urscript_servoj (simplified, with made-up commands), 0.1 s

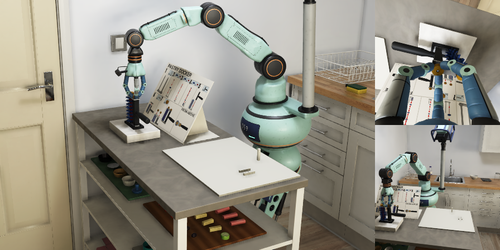R joints 15 40 66 1 69 92, 595 -158 1050, 0 0 -100, -30 -95 0, 18, tips 0 -16 146, 16 6 146, -14 11 147. Torso joints 308. Base. Camera 1498 1943 1717, -46 -82 -33, -88 48 1
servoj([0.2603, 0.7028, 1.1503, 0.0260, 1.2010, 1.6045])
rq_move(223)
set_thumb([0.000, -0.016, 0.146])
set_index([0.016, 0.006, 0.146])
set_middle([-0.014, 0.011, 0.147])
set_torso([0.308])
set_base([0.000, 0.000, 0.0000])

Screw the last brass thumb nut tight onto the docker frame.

servoj([0.2603, 0.7019, 1.1493, 0.0261, 1.2030, 1.6306])
rq_move(249)
set_thumb([0.001, -0.001, 0.138])
set_index([-0.008, 0.004, 0.134])
set_middle([0.003, -0.007, 0.134])
set_base([0.000, 0.000, 0.0001])
